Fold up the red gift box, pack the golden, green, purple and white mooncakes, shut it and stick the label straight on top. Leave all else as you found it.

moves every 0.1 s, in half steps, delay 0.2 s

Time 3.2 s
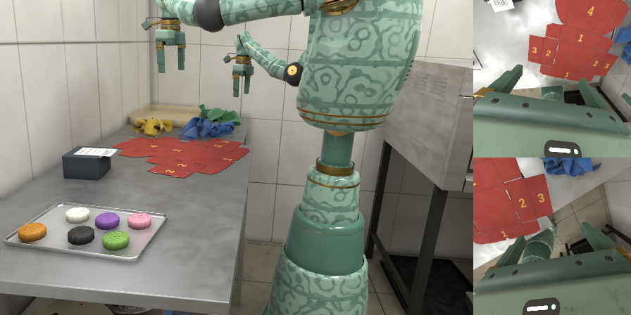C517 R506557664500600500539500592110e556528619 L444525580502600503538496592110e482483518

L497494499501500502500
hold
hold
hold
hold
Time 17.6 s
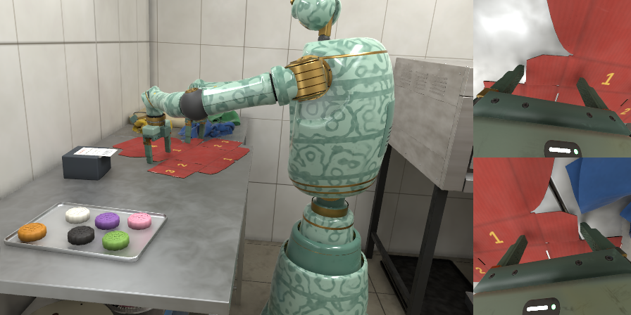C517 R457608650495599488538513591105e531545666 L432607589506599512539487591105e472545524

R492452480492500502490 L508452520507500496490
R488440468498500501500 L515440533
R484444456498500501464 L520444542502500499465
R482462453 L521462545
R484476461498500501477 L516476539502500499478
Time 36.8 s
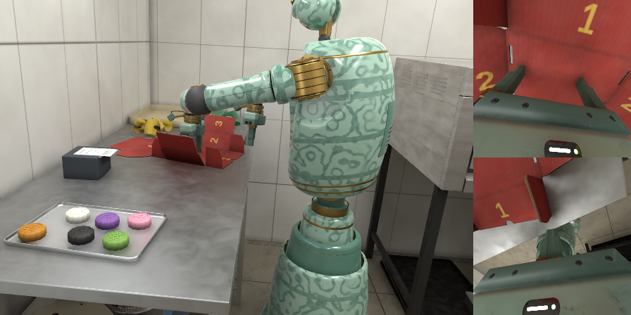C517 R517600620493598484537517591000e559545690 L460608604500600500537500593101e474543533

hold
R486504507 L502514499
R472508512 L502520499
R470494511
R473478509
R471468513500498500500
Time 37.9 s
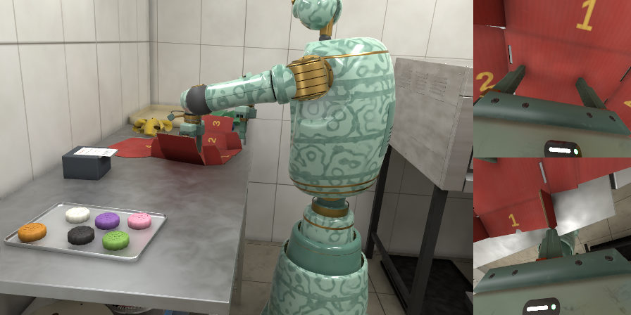C517 R507594624495598483536518592000e556540689 L460608604500600500537500593101e474543534

R442498523
R441508526
R440520527
R444530527
R465530516
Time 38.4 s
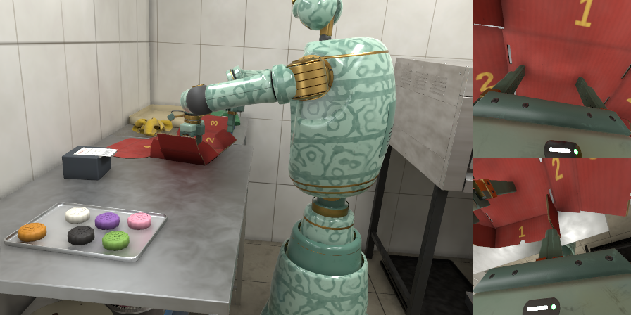C517 R494590629494598483536518591000e550538687 L460608604499600500536500593101e474543534

R489528508
hold
hold
hold
R503508501501492497500
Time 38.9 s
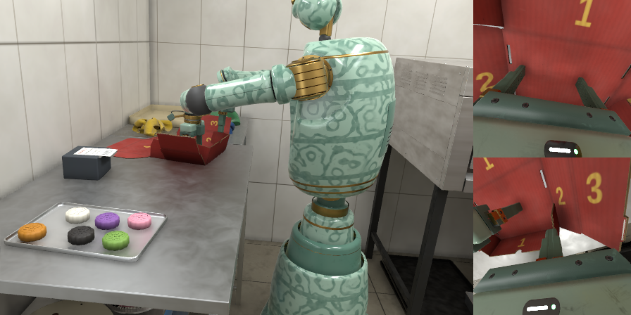C517 R486591633492598484536518591000e547539685 L460608604499600500536500593101e474543534

R500496504499484498500
R495478507500476500500
R488462511501468502510
R481454510502464504500
R475458508502462504511
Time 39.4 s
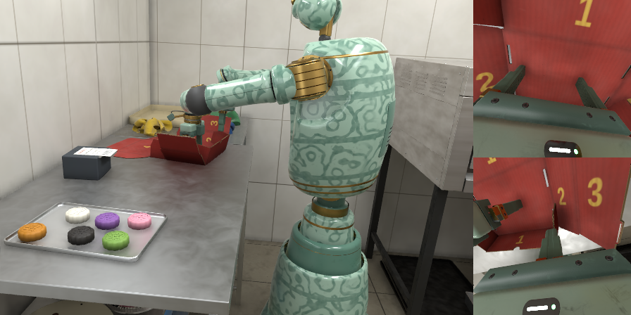C517 R486589633494598483527518595000e547538685 L460608604499600500536500593101e474543534

R469468505503464505500
R463478506503462505511e474502480
R458492506503464505500
R455502508503464505511
R452504507504464507500
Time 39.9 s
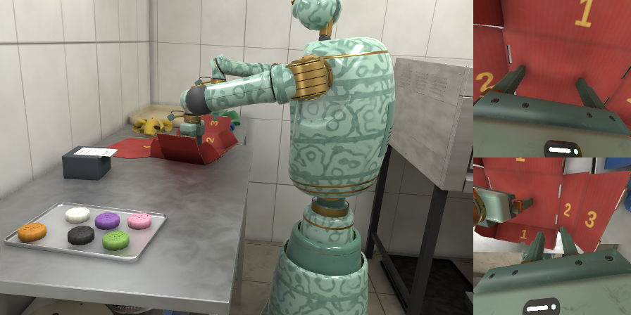C517 R479580635495598483493516598032e542534682 L460608604499600500536500593101e474543534

R454504506505464506510
R452504507505464504500
R452504507503464505511
R452506507504464507500
R452506507504464507509
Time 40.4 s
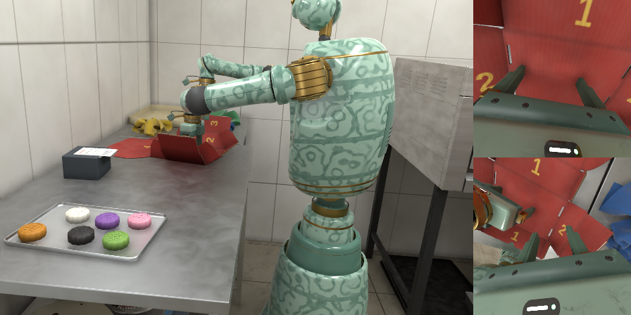C517 R467580637496599485461513591053e534536674 L460608604499600500536500593101e474543534

R455508510505464506500
R456508512505464504506
R459512517503464505500
R460514519503464505506
R463518519504464507500
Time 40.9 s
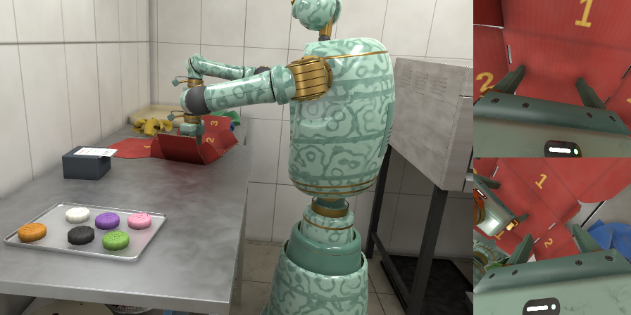C517 R455581640497599486433508573079e526536664 L460608604499600500536500593101e474543534

R465520519504464507503
R476536519505464504500
R486554516503464505500
R496570513503468505500
R507572510503474505500
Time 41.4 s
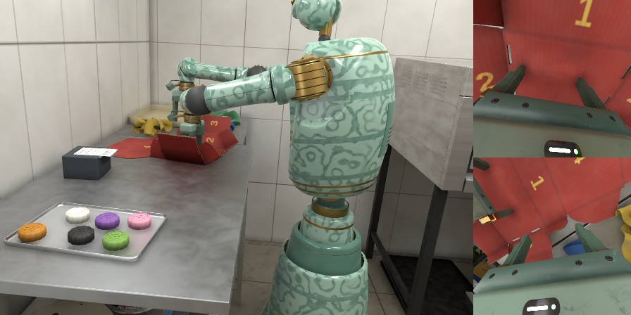C517 R447587644497599487412503547088e520535652 L460608604499600500536500593101e474543534

R517544502502486504500
R525512496
R529486491
R529476491
R529474491
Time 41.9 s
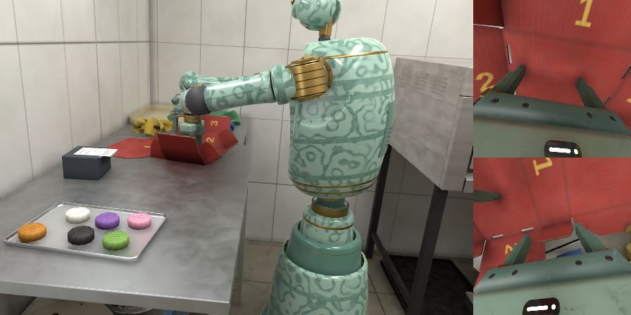C517 R449600646496599488405500530088e524543655 L460608604499600500536500593101e474543533

R533476490
R538480487503498496500
R543486487505500493500
R544494481507510492500
R546502476506520490500
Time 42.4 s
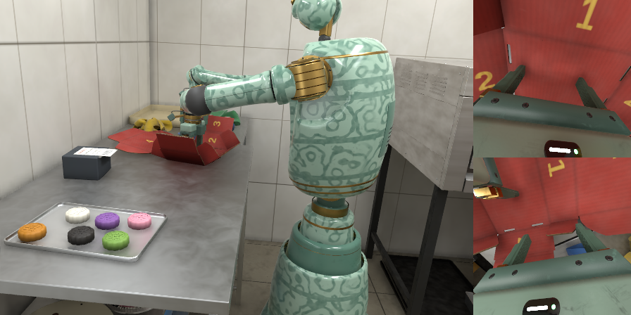C517 R457592643494599490405498530090e530544665 L460608604500600500537500593101e474543534

R546512476505526488500
R543520475505530488500
R540532477505532488500
R535540480502530487500
R521538489499518489500
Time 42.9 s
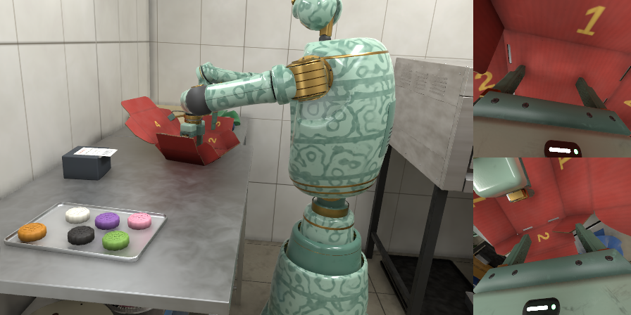C517 R468589637495600498411496546089e534543671 L460608604499600500537500593101e474544534

hold
R501532502496502488500
hold
hold
R492518506493500490500 L502524499
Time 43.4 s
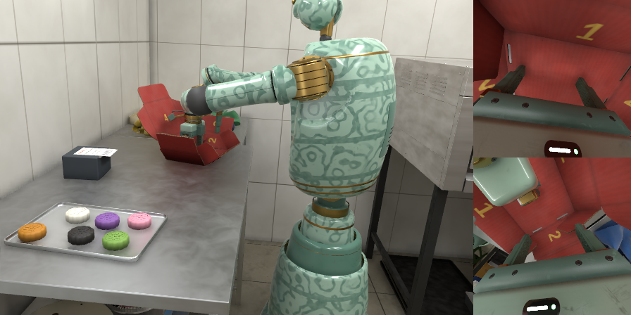C517 R472590634495600502418495557087e535542672 L460608604499600500537500593101e474544534

R483506511491498491500
R467500519487488493500 L500526500
R456498528487478496500
R447504532487472498500 L499526498
R443510534489472501500
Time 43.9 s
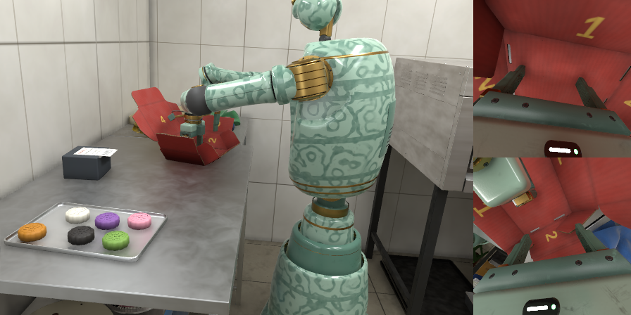C517 R469589636497600499416498555088e534542672 L460608604499600500537500593101e474544534

R443514530490476503500
R448518525491482505500
R459524517495490503500
R474530511
R487520505
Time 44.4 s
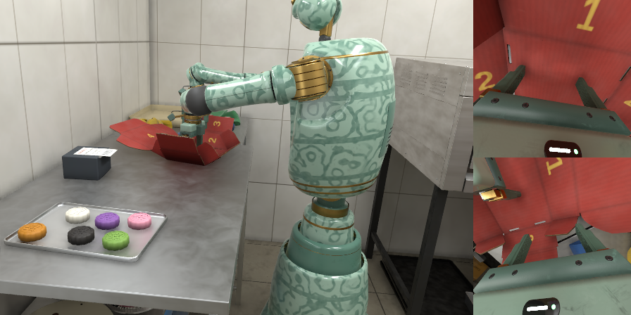C517 R456591644496599489406500535088e528543664 L460608604500600500537500593101e474544534

hold
hold
R496504502
hold
R503512501
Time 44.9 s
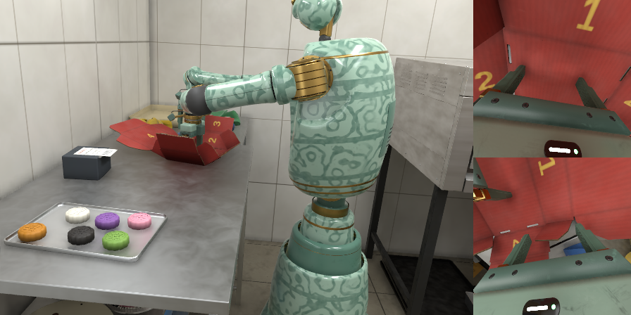C517 R453594645496599488406500534088e527543661 L460608604500600500537500593101e474544534

R510520497
R514514497
R515502494
R519492493
R525490492501500497500
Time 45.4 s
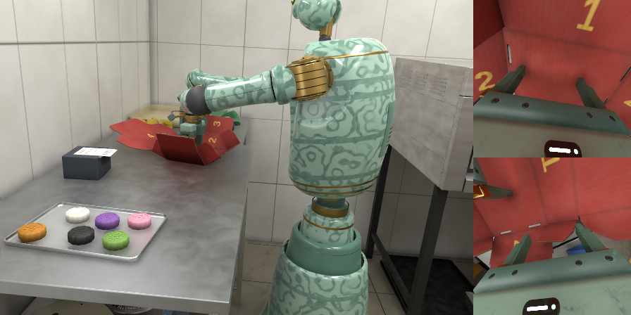C517 R455597645496599489406500534088e528546663 L460608604500600500537500593101e474544534

R531488491503500496500
R535490489504502495500
R536492483505510493500
R536496479507520492500
R537500476507526492500
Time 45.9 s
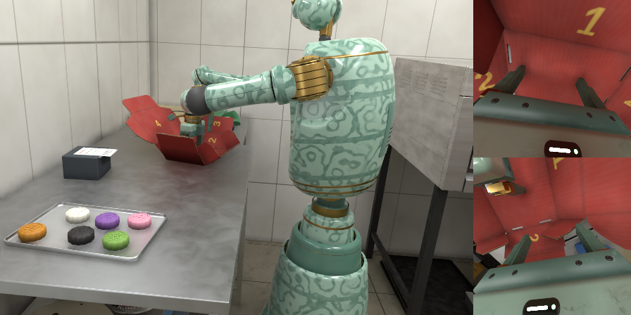C517 R463592642495600492407498536089e533545669 L460608604500600500537500593101e474544534

R538506473507530492500
R539514475505530493500
R535522477503526494500
R524520485502518495500
hold
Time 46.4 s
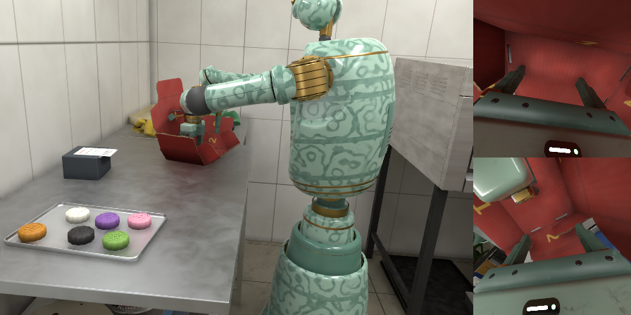C517 R472592636498600499416499555088e535543672 L460608604500600500537500593101e474544534

hold
hold
L501506497500500500490
L503484496501498502473
L508454489505498513500
L514428479510496524485
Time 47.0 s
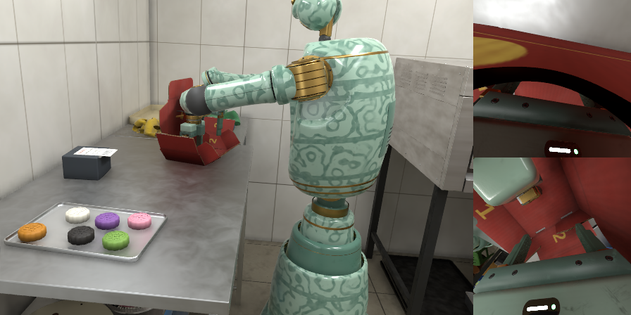C517 R474593634498600500421498561088e536543673 L460608604500600500538500593093e474543533

L519424472513496529500
L521428467512496532488
L526432455510498533500e486460444
L533436442511498535490
L536442436511500535500
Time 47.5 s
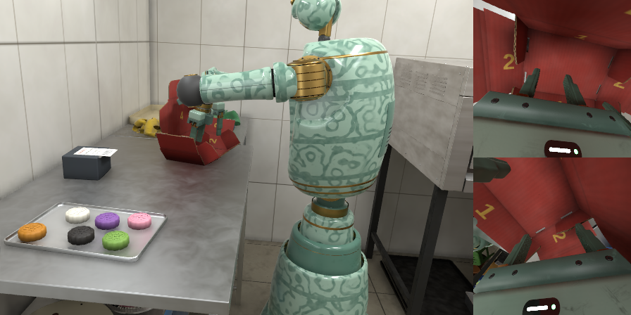C517 R474593634498600500421499561088e536543673 L464592599479597508535499594047e469534522

L536452434511500535495
L531484434510500533500
L526516437510498533500
L516544458508498525500
L508558480507500519500
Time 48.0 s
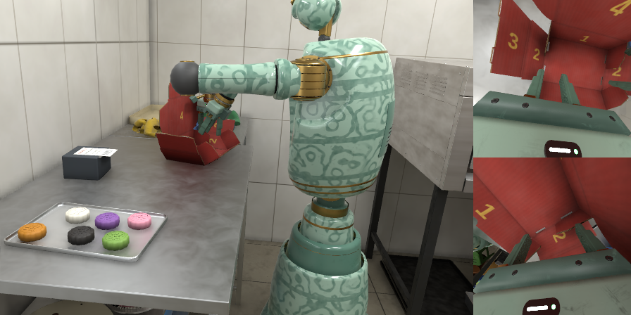C517 R474593634498600500421499561088e536543673 L472580583450585519535500594032e467525508

L502558495504500512500
L502548499503500510497
L501528502
hold
hold
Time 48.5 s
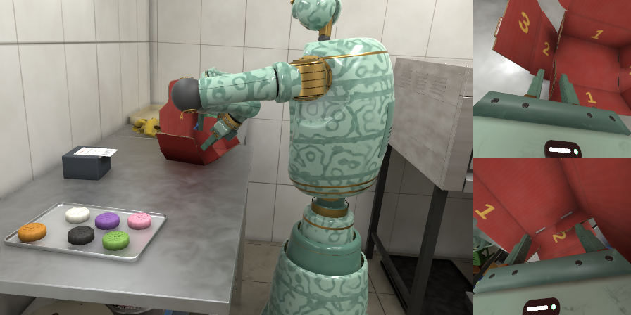C517 R474593634498600500421498561088e536543673 L475592577437574523534499594029e469537506

hold
hold
L500500500
hold
hold
L500500504500500500485
L502500508500500500471
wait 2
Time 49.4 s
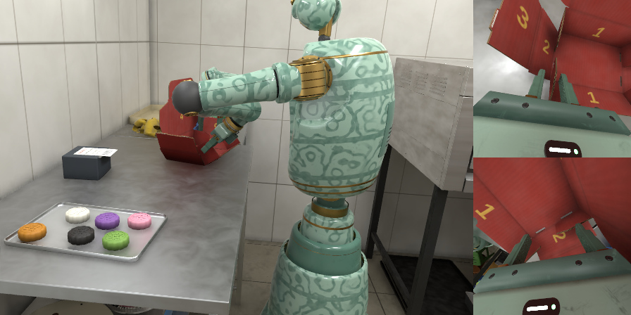C517 R474593634498600500421498561088e536543673 L475593577436573524534499594029e469538506

hold
L500500500498502496500
L495502503494502485500
L488504506490502472500
L485506506487500466500
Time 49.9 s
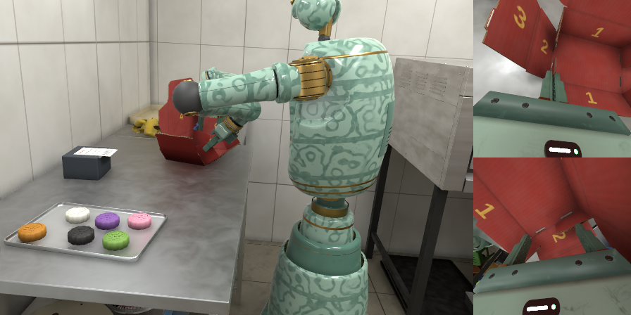C517 R474593634498600500421498561088e536543673 L474593578437574523534500594002e469538507

L485508506487500466500
L485510506489500465500
L482512505488500464500
L482514505489500465500
L484514504489500465500
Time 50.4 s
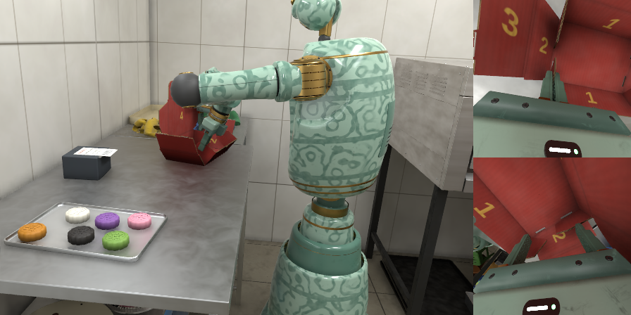C517 R474593634498600500421498561088e536543673 L470594580463592514534500594002e468532504

L484516504487500466500
L484518504487502466500
L484518504488502468500
L484520504489500470500
L486520503491500473500
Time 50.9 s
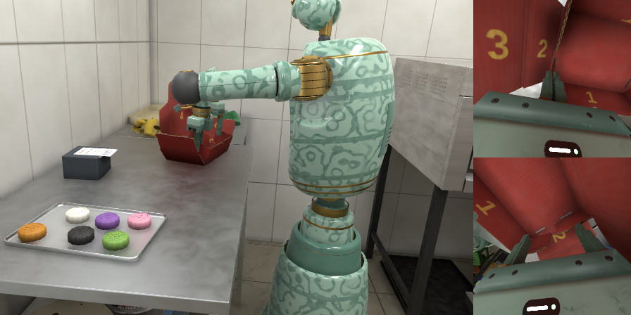C517 R474593634498600500421498561088e536543673 L466596581494600502534500594002e468531507

R502510504499498494500 L488520502493500483500
R504508507497486490500 L490516503496500493500
R506506511495474487500 L494514501
R506508512494466489500
R507510514496464493490
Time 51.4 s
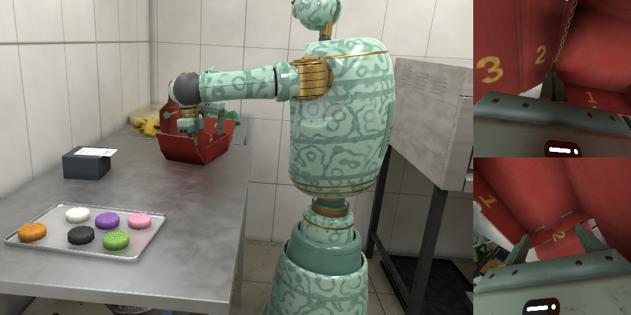C517 R475592635500600500417501556088e535543673 L464599582514599495534500594002e468533513

R506514512500472500500
R505516509503482505486
R503520505502490504500
R499522507
R499524507
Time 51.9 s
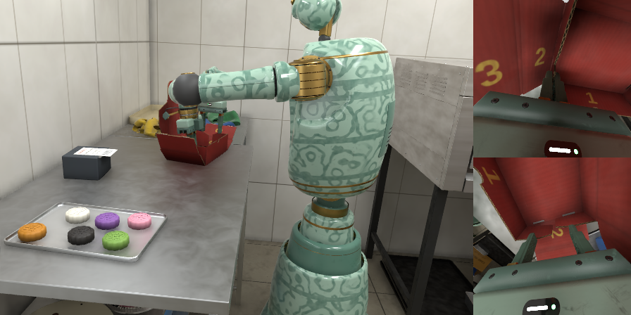C517 R476592636500600499406500535065e537544674 L464599582514599496534499594002e468533514

hold
hold
L497508499500502504514
hold
hold
R498522505503498501500 L498502501501500502500
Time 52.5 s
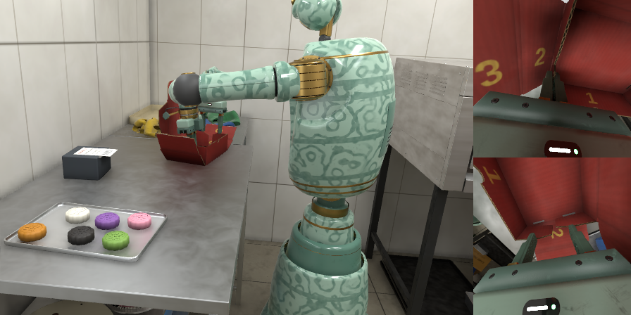C517 R476593636501600498406501535063e537545674 L464599582513599495534500594014e468533514

L498490501
L498472501
L495450503502500504506
L493434504506500508500
L490434503514498513510
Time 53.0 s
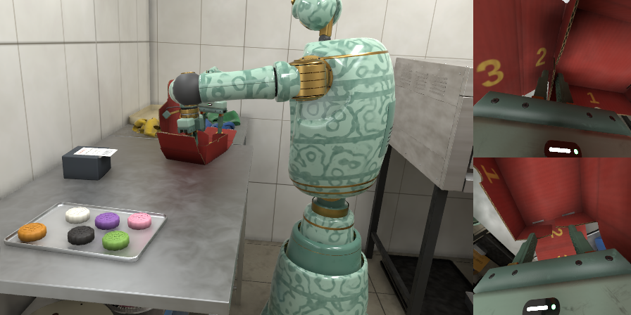C517 R476593637500600499406500535063e537545674 L464597582512599496534500594016e468532513

L487446505519496519500
L485458506521496523514
L483460507523496526500
L481460503523496526505
L479464499523496526500
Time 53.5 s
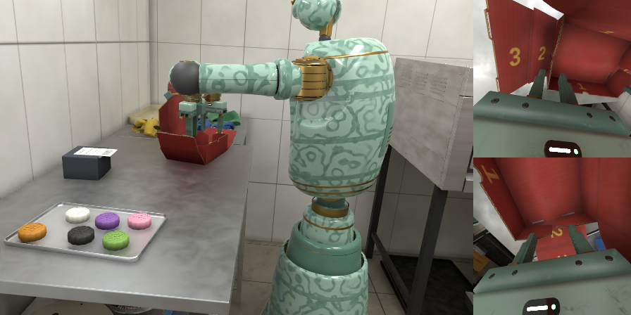C517 R476593637500600499406500535063e537545674 L462582582498600509533492594030e467525505

L470470482523496526507
L457484452520494526500
L445494429517494525507
L440502421517494523500
L440510419516494521506
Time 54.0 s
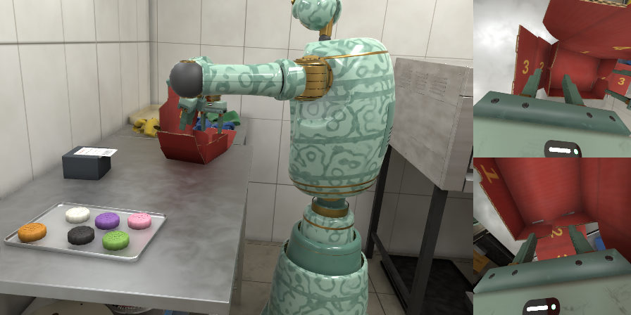C517 R476593637500600499406500535063e538545674 L455574578473592528532481593042e470525490

L442518420516494521500
L452534435511496517500
L474558464505498509500
L496554509502498504500
L517516559
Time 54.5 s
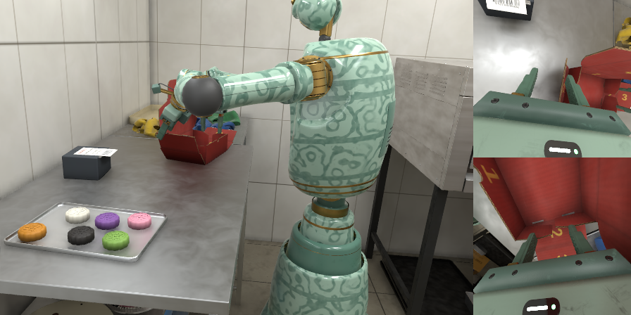C517 R476593637500600499406500535063e538545674 L441577557455580539532474591055e482531466

L527484585500500500500
L527474585
L525482573
L519488562
L518494561e478496557
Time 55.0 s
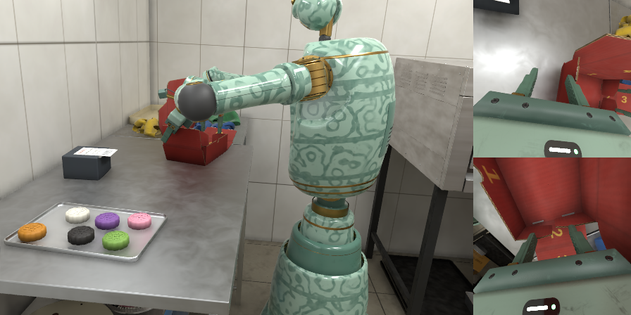C517 R476593637500600499406500534063e537545674 L444580569453579539532474591055e477535475

L523506569
L524520571
L520536560
L512548541498500501500
L507556521494500501500
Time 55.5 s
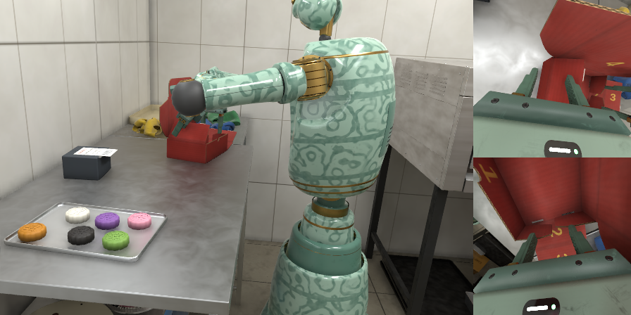C517 R476593637499600499406500534063e538545674 L450580586453579539532474591055e471536492

L503554510486502503494
L500546504477502508500
L498552501471502509487
L496542497471500509500
L499542498476500506495
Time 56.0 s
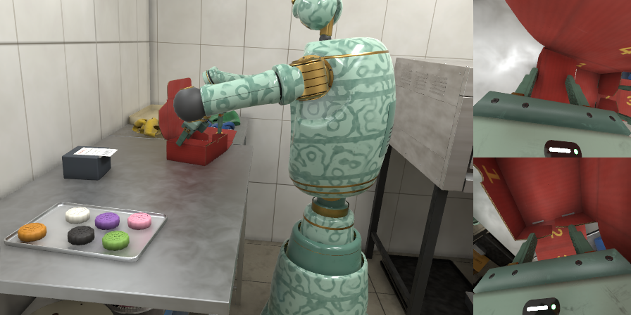C517 R476593637500600499406500534063e537545674 L452591591450581531533484593056e470542503

L496546493480500506500e501508529
L495540491481502503490
L494524488481502503489
L496516493488502502468
hold
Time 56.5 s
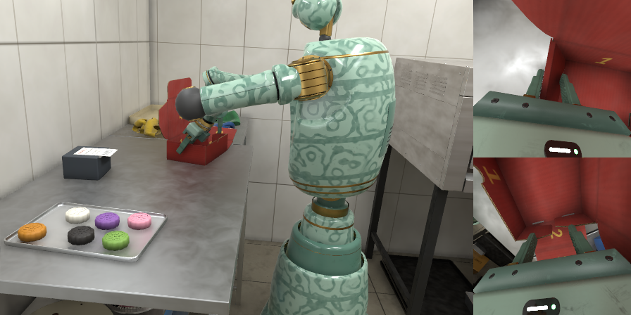C517 R476593637500600499406500534063e537545674 L451600589443581513533507594032e470543512

R496502502500500500500 L498502501499500498500
L499502503496498500500
R496500502
hold
R498502501
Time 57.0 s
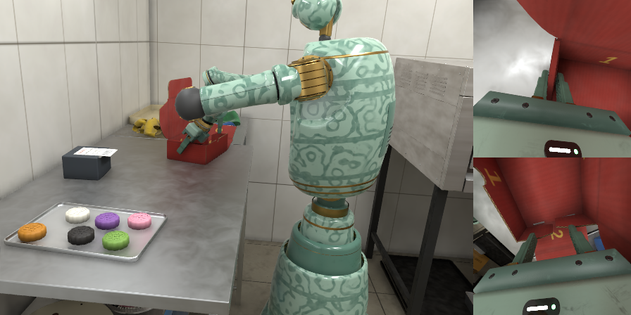C517 R476593637500600500406500534064e537545674 L451600588443581514534507594014e470543510

hold
hold
L497506495
hold
hold
